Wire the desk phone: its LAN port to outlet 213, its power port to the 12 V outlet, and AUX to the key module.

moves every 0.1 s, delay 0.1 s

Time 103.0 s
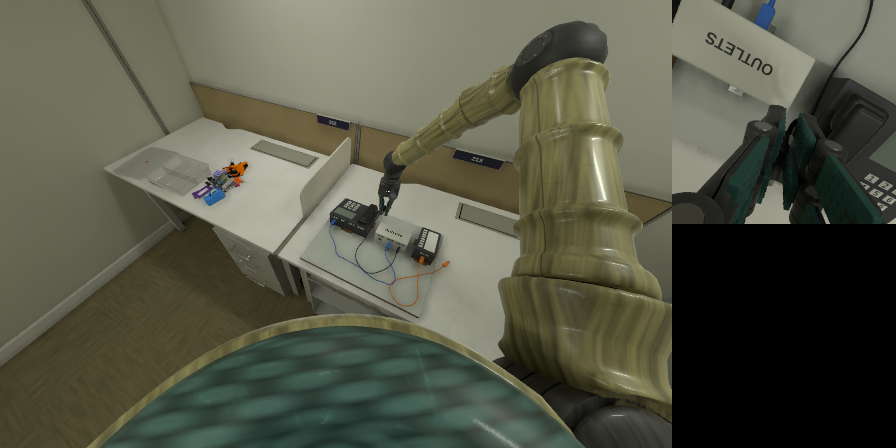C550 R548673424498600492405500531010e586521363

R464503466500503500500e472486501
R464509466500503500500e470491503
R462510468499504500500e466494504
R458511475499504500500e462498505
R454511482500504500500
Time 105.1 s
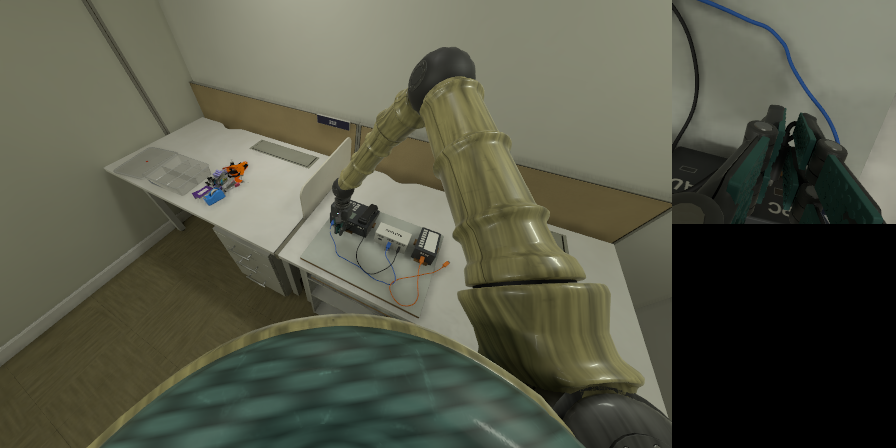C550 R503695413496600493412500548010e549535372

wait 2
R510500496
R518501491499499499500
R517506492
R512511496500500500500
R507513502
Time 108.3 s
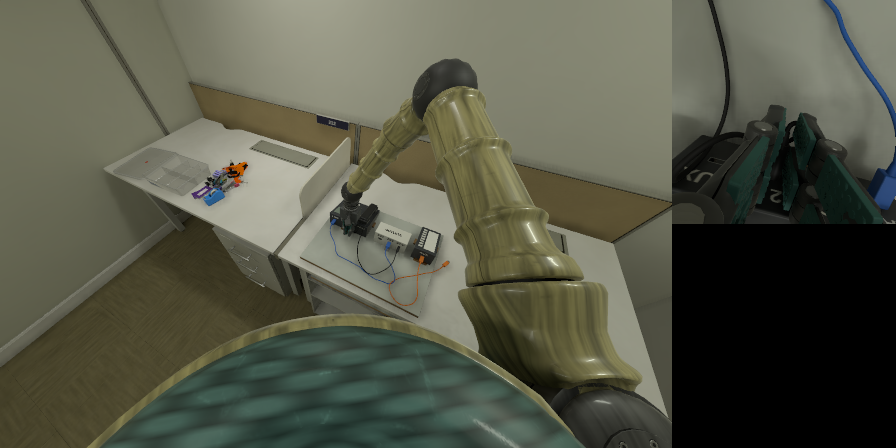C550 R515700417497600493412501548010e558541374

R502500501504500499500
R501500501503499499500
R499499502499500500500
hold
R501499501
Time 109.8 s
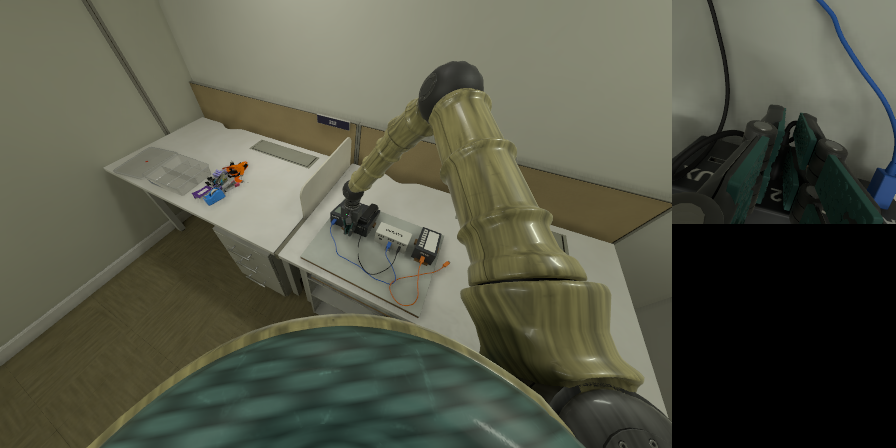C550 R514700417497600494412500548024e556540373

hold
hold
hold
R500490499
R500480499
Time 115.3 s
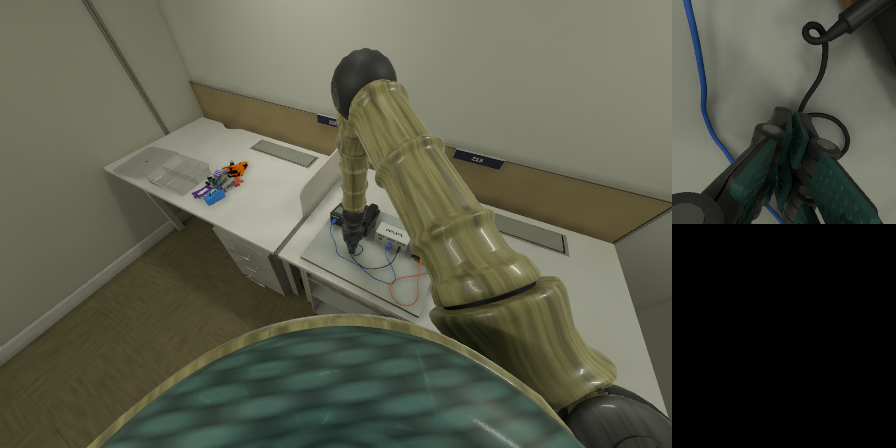C550 R515708396500600500600500510002e511535364

R500500499
hold
R500500500500500500524
hold
hold
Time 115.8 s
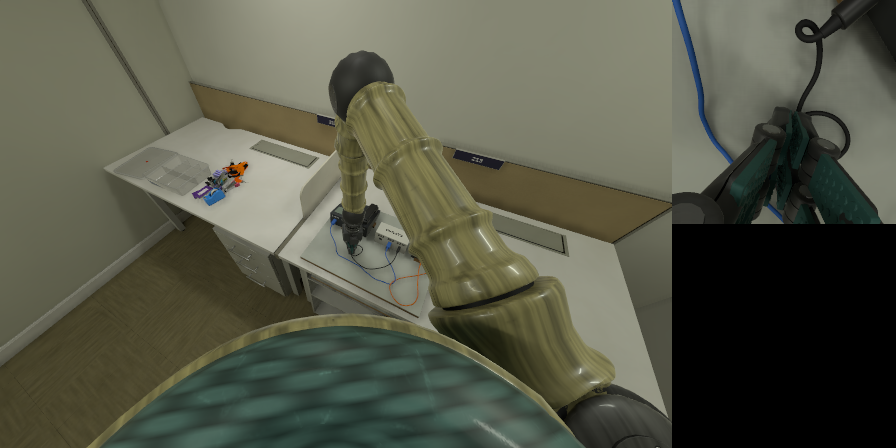C550 R515708396500600500600500509015e511535364

hold
hold
hold
R503487498
R508476497501501500504
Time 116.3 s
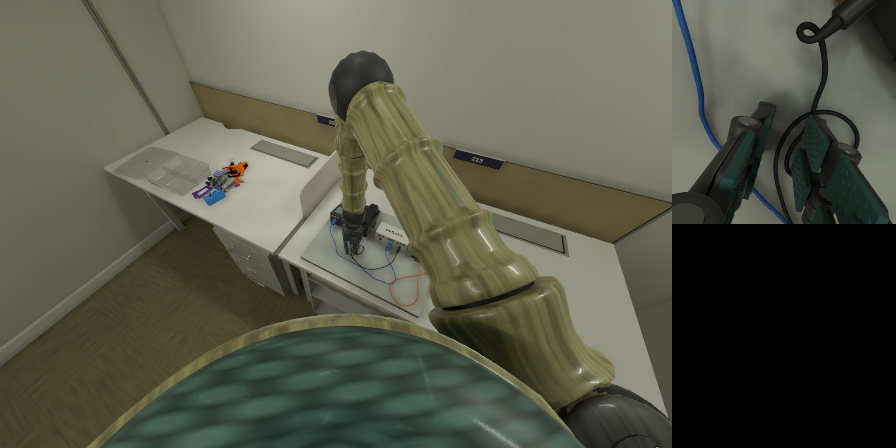C550 R516706396500600500600500509026e511533364

R520474494507503500500
R532479491512505499500
R538485489513506499500
R537489489513506499500e580488509
R536491488513506499500e584496507
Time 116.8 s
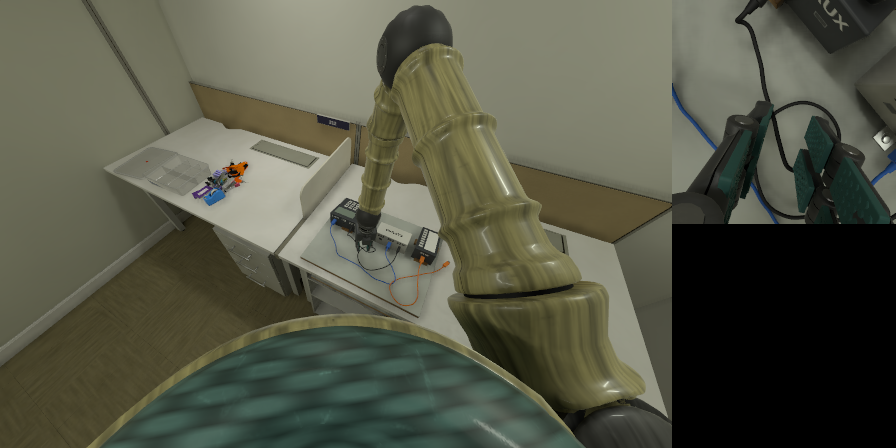C550 R531695391502598520600498500030e540520366

R538490489513506499500e582500502
R539489489514506500500e577504498
R543488488516507499500e576508494
R546488486517507499500e576512491
R549489485517508499500e568514489
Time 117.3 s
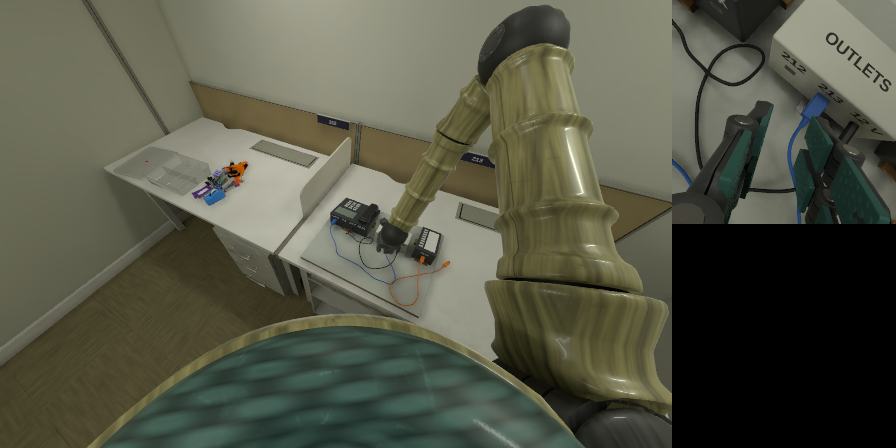C550 R554689385508589546599498487030e583523365

R551489485516510498500e557513488
R551490485513512497500e545512488
R551490485511515495500e533508490
R551490484509517495500e527506490
R552491484508517495500e527507489
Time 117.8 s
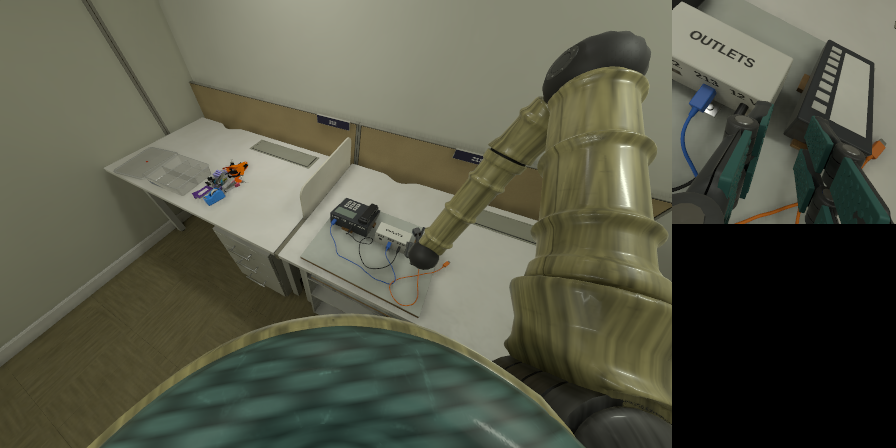C550 R582683377526575561593498463030e607528358

R552492485508517495500e526508489
R553493485509517494500e526510489
R550498488509518494500e522516492
R547506492509519494500e517524497
R538519500508516494500e527539494
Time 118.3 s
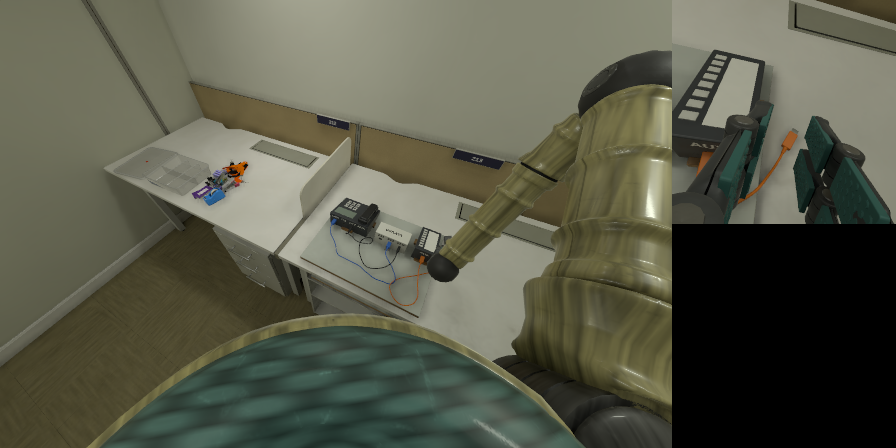C550 R610681370552561559576499435030e621534352

R528532508506511494500e540555487
R519540513505507495500e540564484
R511542517504504496500e519559494
R504537516503503497500e503547502
R499528513502502498500
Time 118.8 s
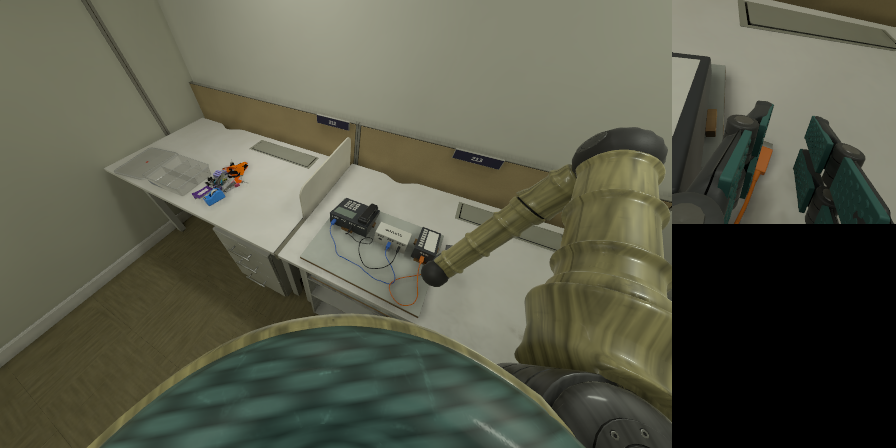C550 R619700377565551556565499424030e634563348

R498516507501501499500e506523497
hold
hold
hold
hold
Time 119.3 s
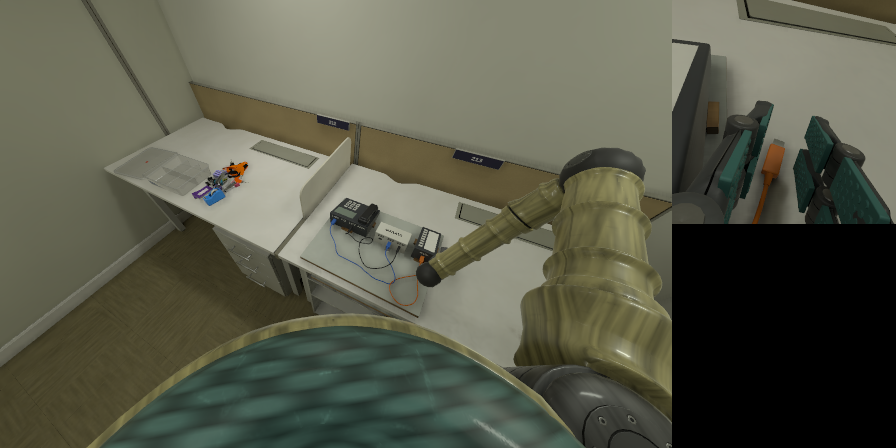C550 R619705379566550556565500424030e636569347

hold
R499499499
R498499499
hold
hold
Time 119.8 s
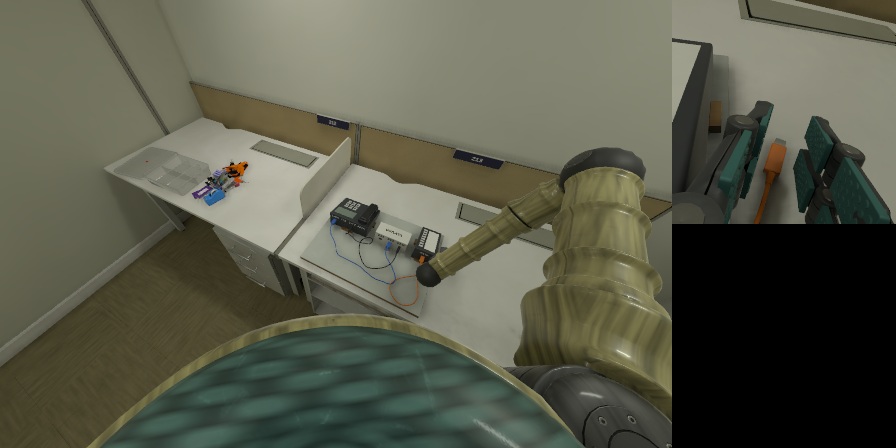C550 R619705379566550556565500424030e636569347

hold
hold
R500505499501499500496e503507497
R500511499
R501512500e508515493
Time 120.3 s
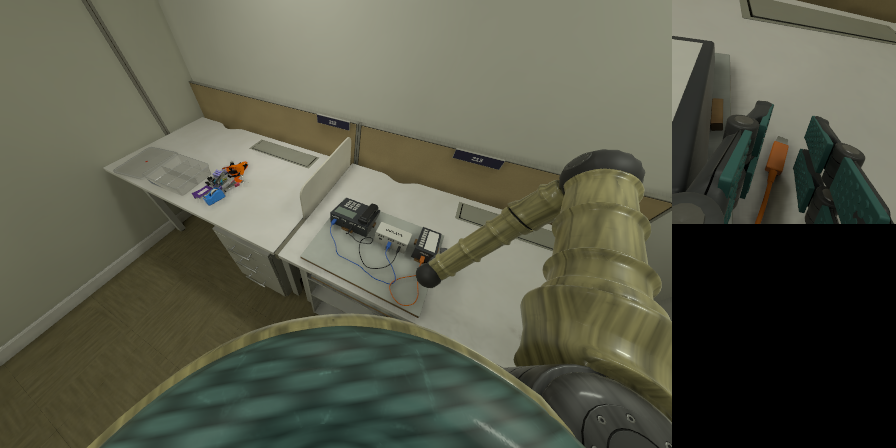C550 R619707379566550557565500424026e636572347

R500509501e509513492
R501508500e508513492
R501507500500499500500e508511492
R501505500e507508493
R500503500e508507492
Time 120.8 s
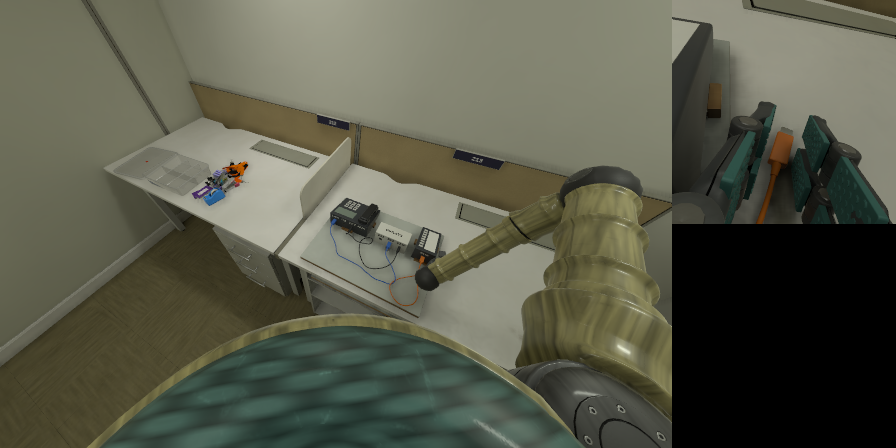C550 R620711379566549557566500425026e641578343

hold
hold
hold
R500503500499500500474
hold
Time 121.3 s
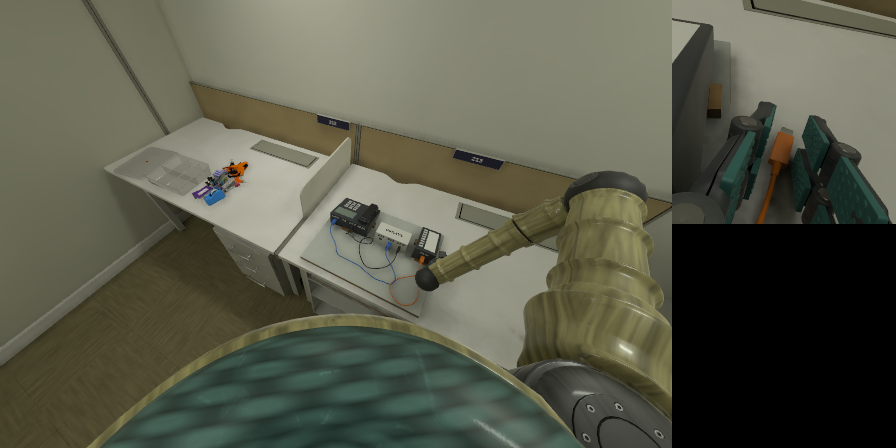C550 R620711379565549558566501425024e643579341

hold
hold
hold
hold
R497493494499499500500e511498490
R493482488499498500500e520498480
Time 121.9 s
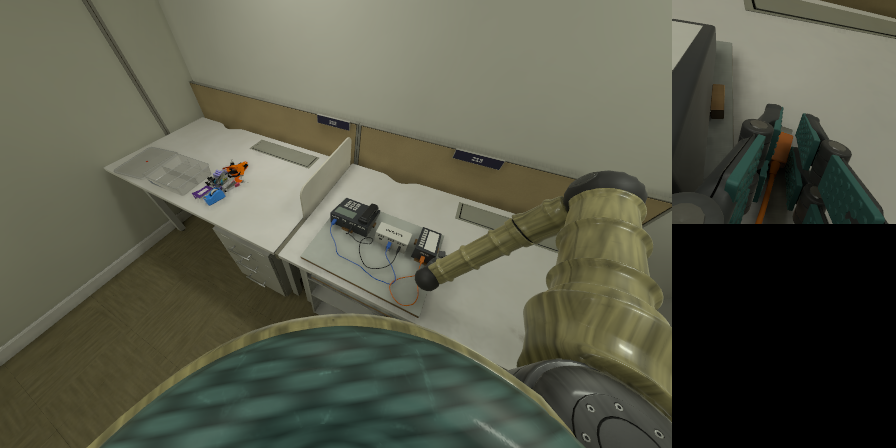C550 R619710378565550558566500425015e644579339

R489468484500497500500e522489478
R484460482500496500500e518481482
R477459480500495499500e511481489
R471463480501495499500e502486498
R463474482501496499500
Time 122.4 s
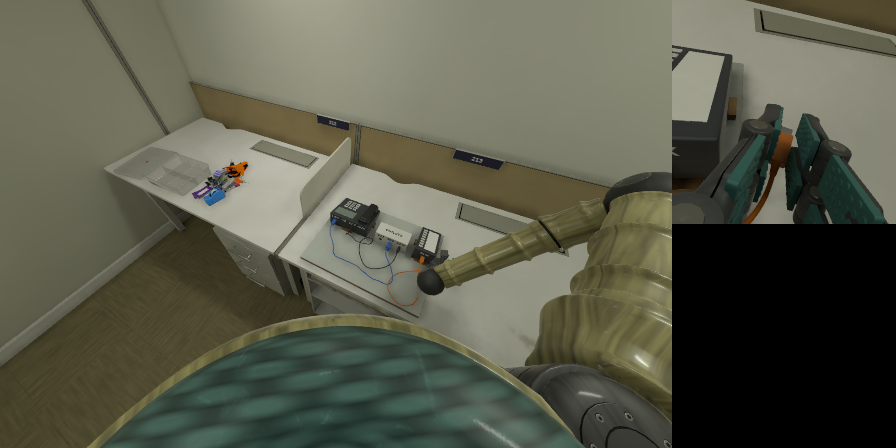C550 R607690367560550563572500431015e652572332

R455484486500496500500
R449491492500495500500
R447494499500495500500
R448497507500495499500
R449499513500495500500e458510533
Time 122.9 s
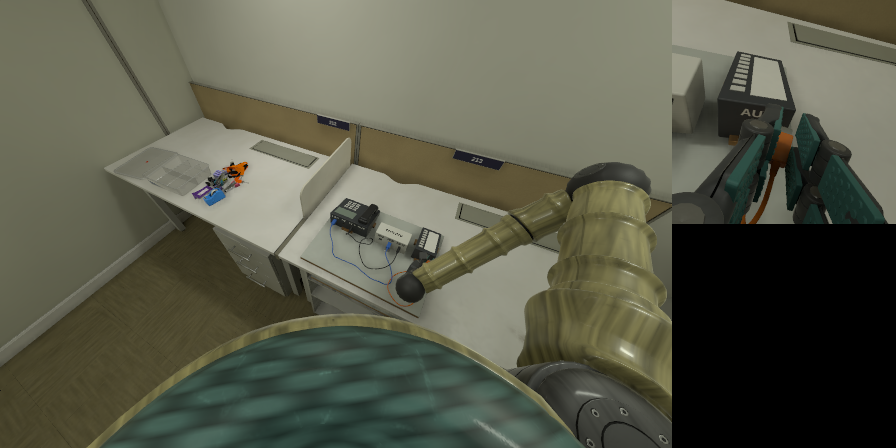C550 R582686366555549567578500437015e637576347

R449500516501495500500e457508532
R449500517500495500500
R450500519500495500500
R451500520500495500500
R453501523500495501500
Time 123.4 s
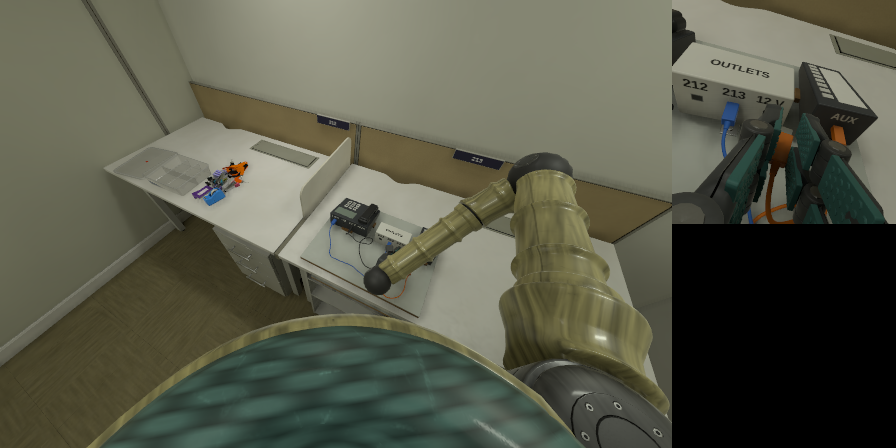C550 R555686375549549572583499444015e614580361

R454501526500495501500
R455502528500495500500
R456502529500495500500e465498515
R457502530500495500500e465499513
R460503530500495501500e469500510
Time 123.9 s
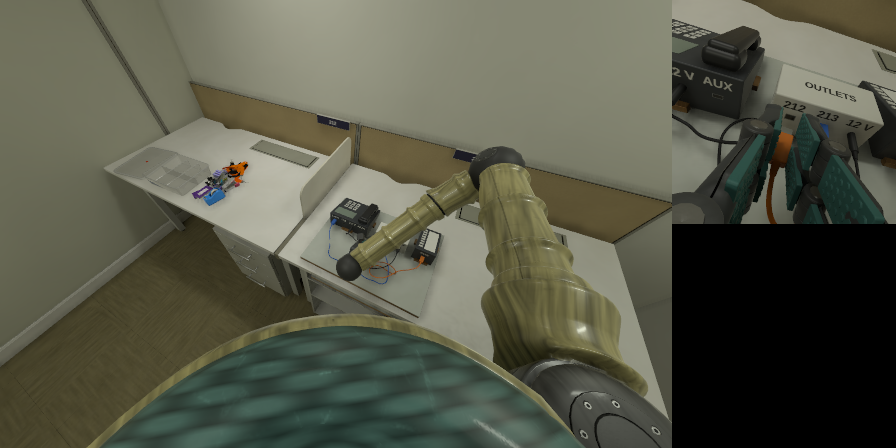C550 R530686391543549576587499451015e595581369

R467505526501495501500
R476508521500496500500
R488516516500496500500
R497522512
R504519510500498501500
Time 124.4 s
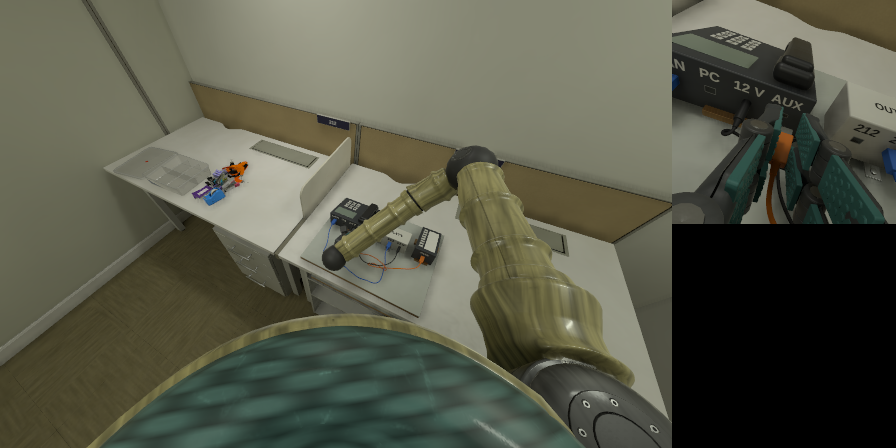C550 R519693402538549579590500457015e585585372

R506511510500498500500
R504504506
R501501501
hold
hold
hold
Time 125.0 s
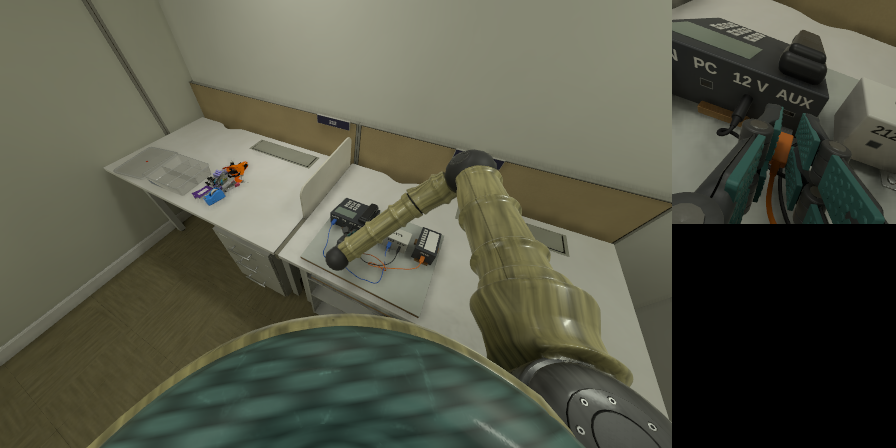C550 R521696405536549579591500459015e586586372

hold
R501500500
hold
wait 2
R500501505500500501500
R501501510499499501500
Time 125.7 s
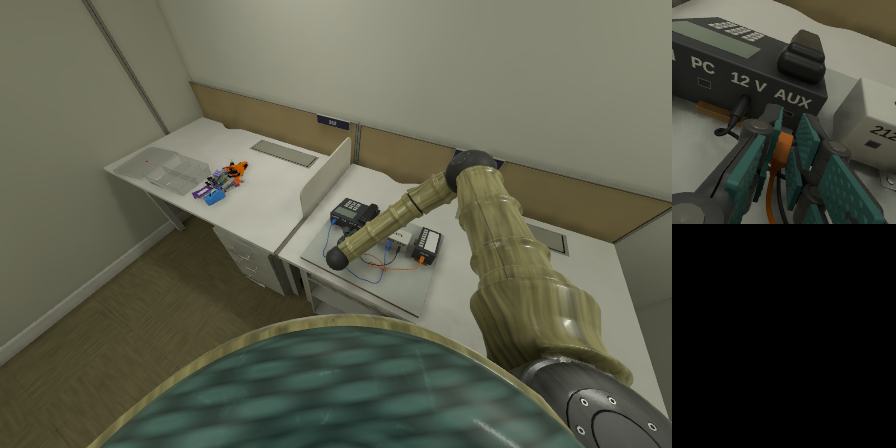C550 R521697406536549579591500459015e586586372

R503501511
R504500509
R504499506
R503499505
R502500504
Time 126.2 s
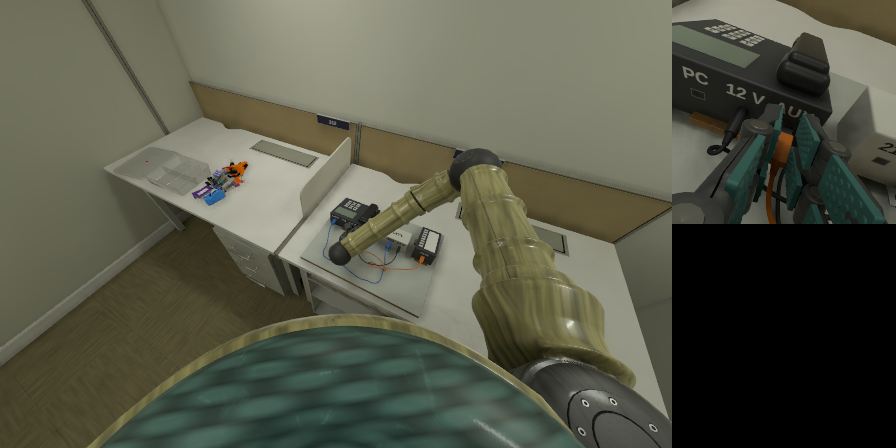C550 R523697410535550579591500459015e588584371

R502500504
hold
hold
R502500504
R503500506
R504500508
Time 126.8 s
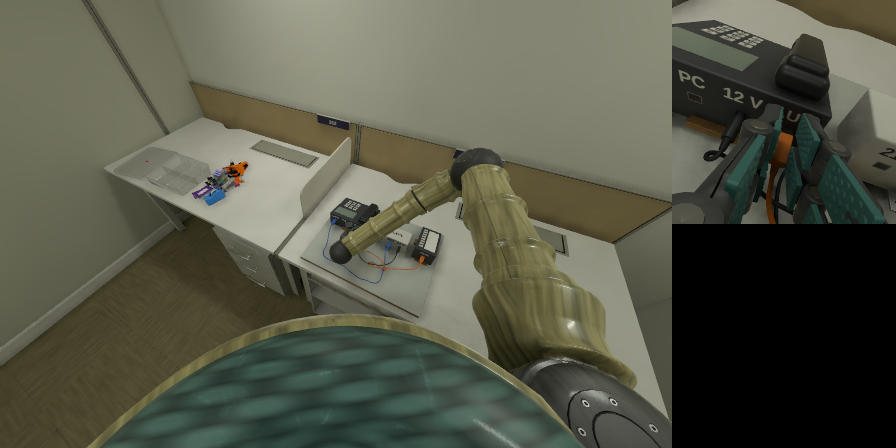C550 R524697411535550579591500459015e589584371

R505500510
hold
hold
hold
hold
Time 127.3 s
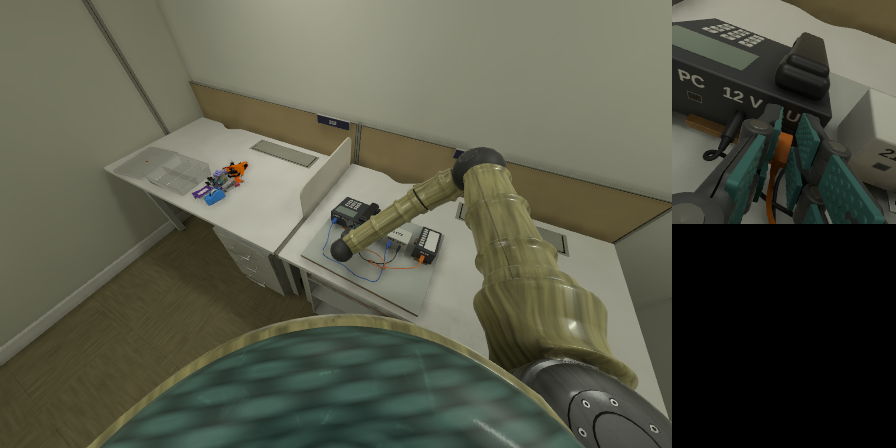C550 R524697412535551579591500460015e590584371

R501501503507501497500
R500502502509501495500
R501500504499500500500
R502497507490500505500
R502499505499500501500
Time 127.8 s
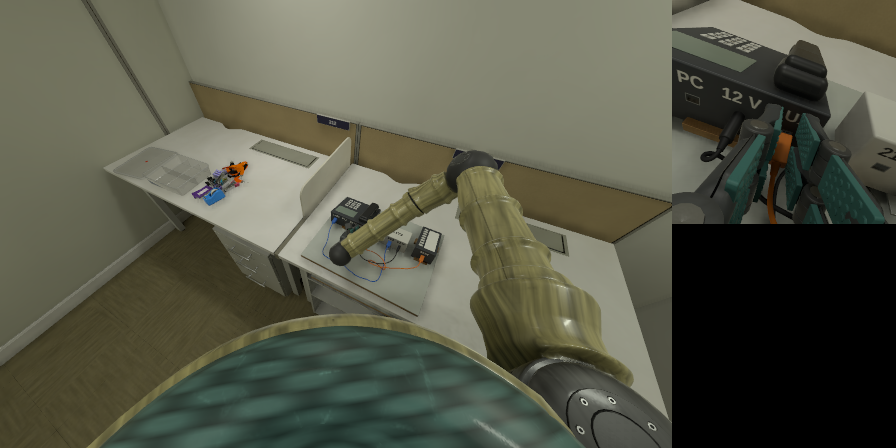C550 R525697413536550579591500458015e591583371

R501503503511500495500e482510504
R501502505505500497500
R501497506494500503500
R502498505498499502500
R501501503507499497500
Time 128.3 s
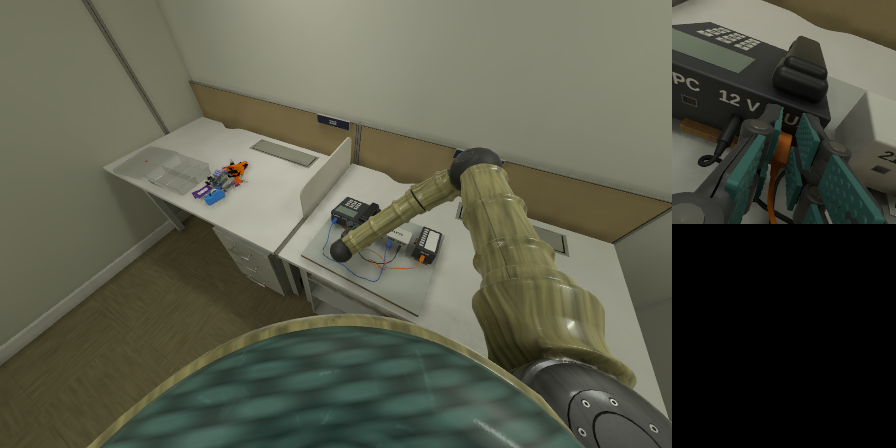C550 R525696414536551578591500458015e589583371

R500501503504500497500
R500499505497500501500
R501498504497499503500
hold
hold
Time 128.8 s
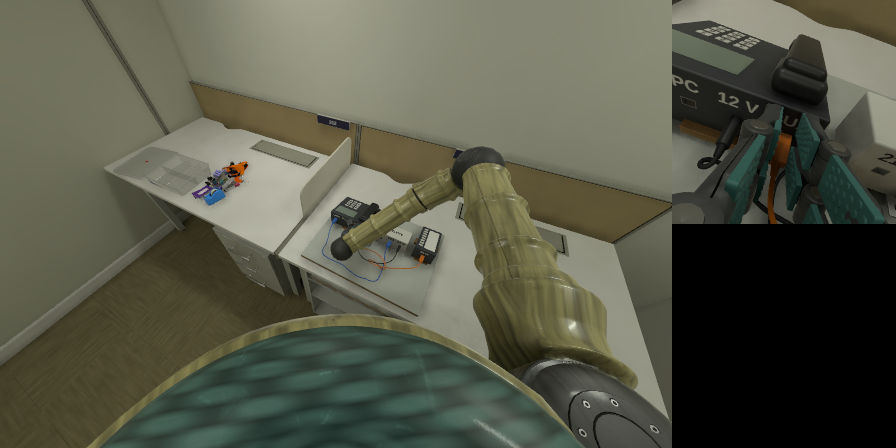C550 R525697414536550579591501458015e589583371

R500500504
R500500503
R500500501
R499500500
R499500499
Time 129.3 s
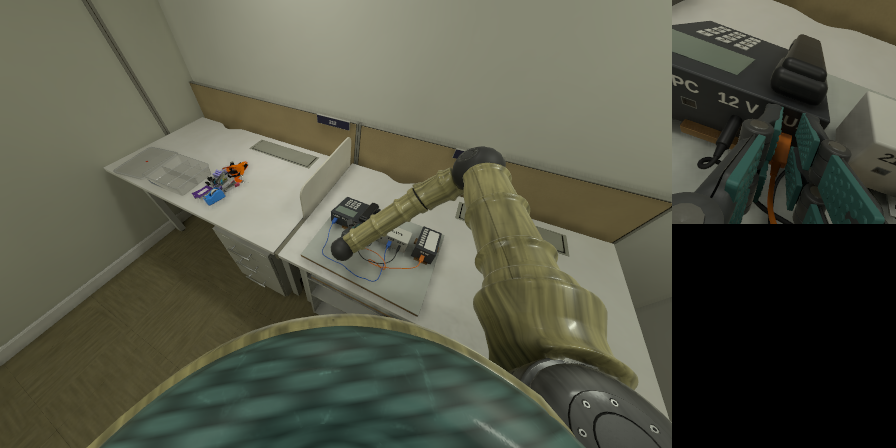C550 R525697413536550579591500458015e589583371

hold
hold
R499499499500500500513
hold
hold
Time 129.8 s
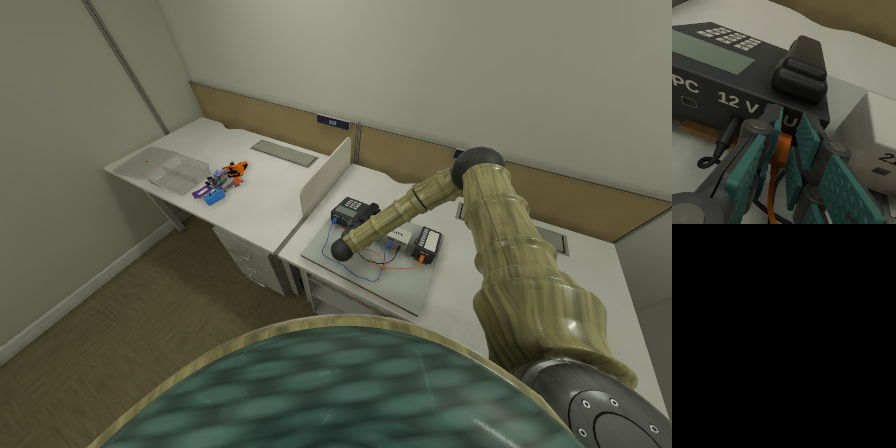C550 R525697413536549579591500458027e589583371

hold
hold
hold
R498490496499500500500
R496479492498501501540
R496470485498502501540
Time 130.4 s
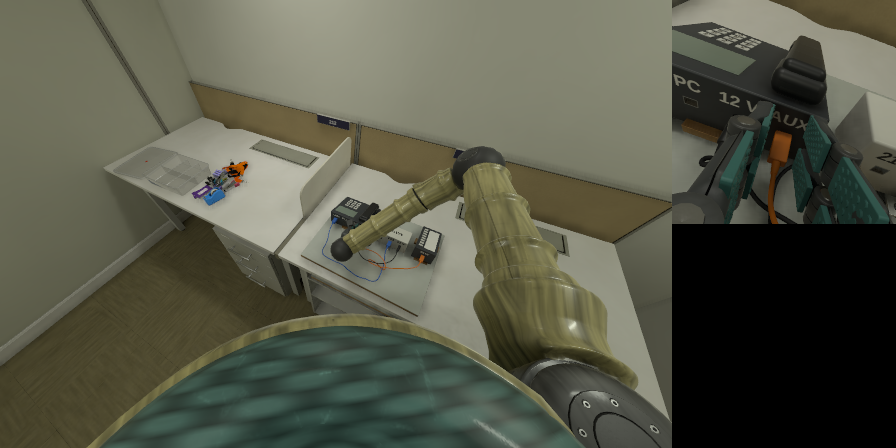C550 R524692411536551578591500458033e591580371

R496467477497503501540
R497469468497503502536
R499472462497503502500
R501476459496503501500e506488498
R500478459497503501500
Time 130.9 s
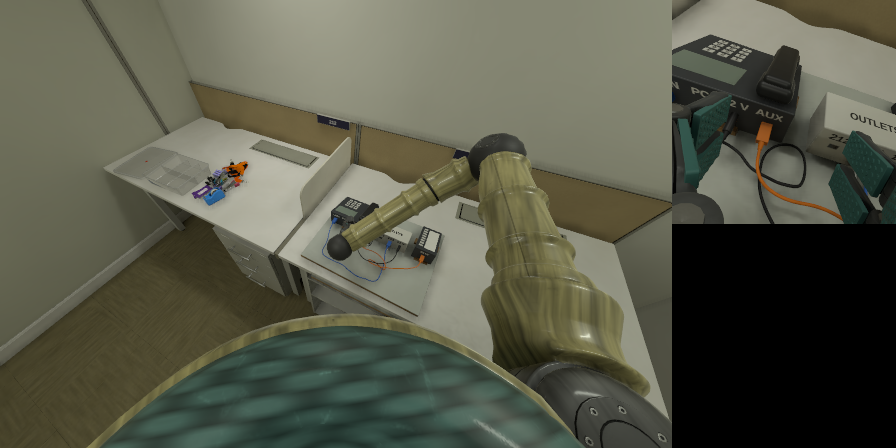C550 R523677394538557573589501454090e596572370

R500480463497503501500
R501484469497503501500
R501488478
R500493485499501500500
R499497492
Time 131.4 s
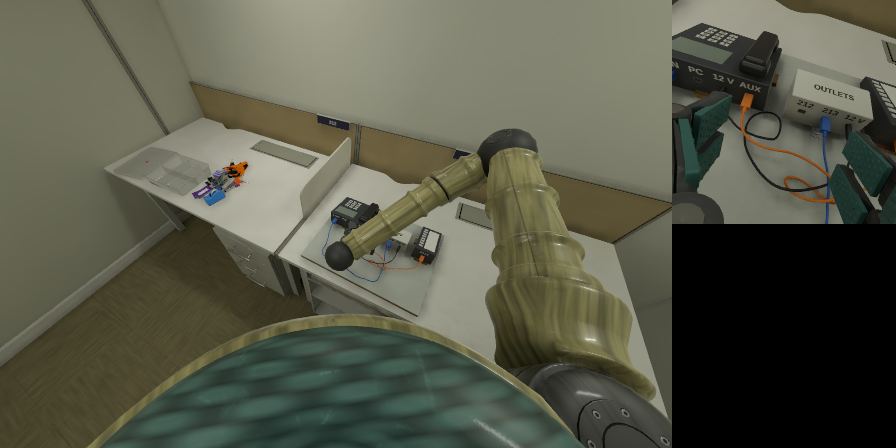C550 R524669379539560570587501451090e598570369

hold
hold
hold
hold
hold
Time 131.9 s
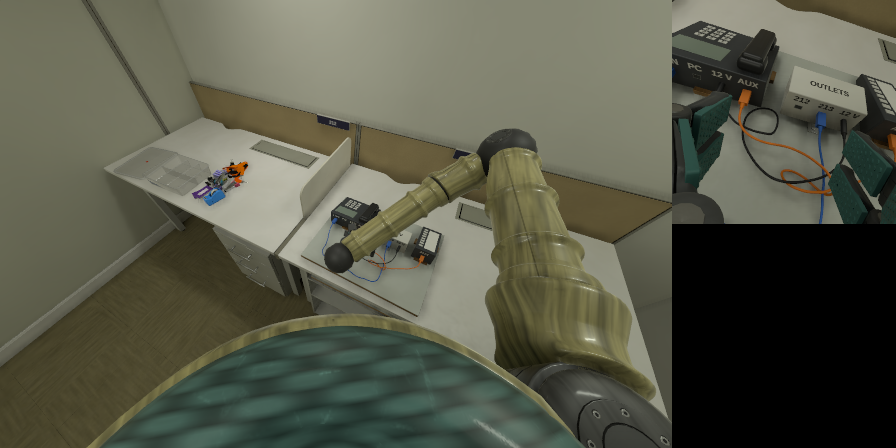C550 R524669378539560569587500451090e598571369

hold
hold
hold
hold
hold
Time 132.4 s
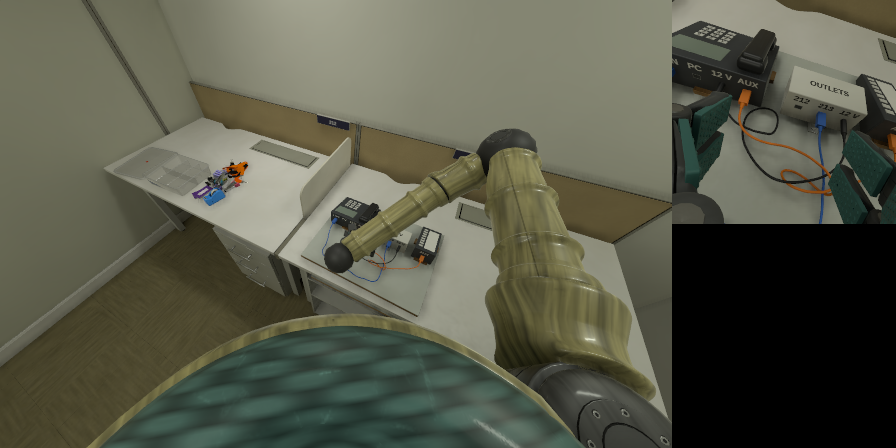C550 R524669378539560569587500451090e598571369

done
